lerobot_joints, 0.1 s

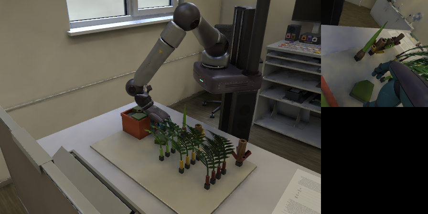R joints -44 63 -31 96 -121 -72 9, 380 207 69, 0 0 -100, -87 50 0, 64, tips 15 8 125, 24 86 126, 7 87 126, -10 40 66, -21 39 60. Torso joints 723. Base. Camera 575 1139 673, -18 -88 -45, -98 21 -1
{"j1.pos": -44.1, "j2.pos": 62.7, "j3.pos": -30.9, "j4.pos": 95.9, "j5.pos": -120.5, "j6.pos": -72.4, "j7.pos": 8.8, "grip.pos": 66, "thumb_x.pos": 14.7, "thumb_y.pos": 7.5, "thumb_z.pos": 124.8, "index_x.pos": 24.0, "index_y.pos": 85.5, "index_z.pos": 125.8, "middle_x.pos": 6.5, "middle_y.pos": 86.6, "middle_z.pos": 125.7, "ring_x.pos": -9.6, "ring_y.pos": 40.4, "ring_z.pos": 65.7, "little_x.pos": -21.4, "little_y.pos": 38.7, "little_z.pos": 59.7, "t1.pos": 723.3, "forward.pos": 0.0, "left.pos": 0.0, "turn_left.pos": 0.0}

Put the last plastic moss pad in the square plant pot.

{"j1.pos": -43.8, "j2.pos": 63.8, "j3.pos": -30.6, "j4.pos": 95.1, "j5.pos": -120.5, "j6.pos": -72.2, "j7.pos": 8.3, "grip.pos": 66, "thumb_x.pos": 14.5, "thumb_y.pos": 7.7, "thumb_z.pos": 124.8, "index_x.pos": 23.9, "index_y.pos": 85.7, "index_z.pos": 125.8, "middle_x.pos": 6.5, "middle_y.pos": 86.9, "middle_z.pos": 125.7, "ring_x.pos": -9.6, "ring_y.pos": 40.4, "ring_z.pos": 65.5, "little_x.pos": -21.3, "little_y.pos": 38.7, "little_z.pos": 59.7, "t1.pos": 723.2, "forward.pos": -0.1, "left.pos": 0.0, "turn_left.pos": 0.0}
